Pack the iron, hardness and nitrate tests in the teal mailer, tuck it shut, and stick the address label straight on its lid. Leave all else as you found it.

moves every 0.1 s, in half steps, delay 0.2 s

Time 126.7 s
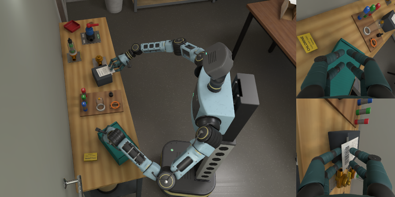C555 R456845557422550462455413478014t518485631i519516631m481516631r481487631e568790558 L460827419470582549537462585003t519509631i519490631m481491631r481510631e538800348

Rt500504500i500496500m500496500r500505500
Rt500504500i500498500m500496500r500505500
Rt500504500i500502500m500496500r500505500
Rt500504500m500496500
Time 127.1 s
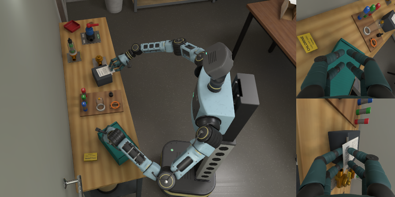C555 R455845557422550463455413478005t518491631i519511631m481511631r481493631e568790558 L460827419470582549537462585003t519509631i519490631m481491631r481510631e538800348

Rt500504500m500501500
Rt500501500i500498500m500498499r500503499
Rt500502498i500492497m500493497r500508496
Rt500504498i500489497m500489496r500510495
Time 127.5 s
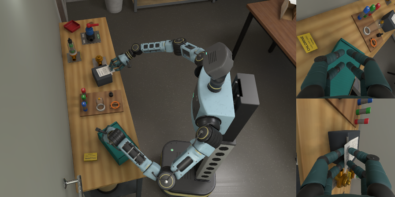C555 R456845557422550463455413478003t518494631i519513631m481511631r481495631e568790558 L460827419470582549537462585003t519509631i519490631m481491631r481510631e538800349

Ri500491497
hold
R504496497t500504498r500510495 L505498496499502502500
R505476498 L517498482495508509500
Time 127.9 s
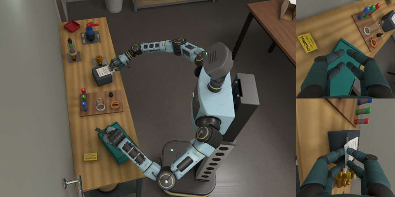C555 R455844557422550462455413478000t518495630i519509630m481509631r481496631e568790558 L460827419470582550538462585003t519509631i519490631m481491631r481510631e538800349

R507450499 L530498466493514517500
R516418504r500509496 L545498450489520524500
R521398507 L554498438489524528500
R522400501500496500500 L559498432487524529500
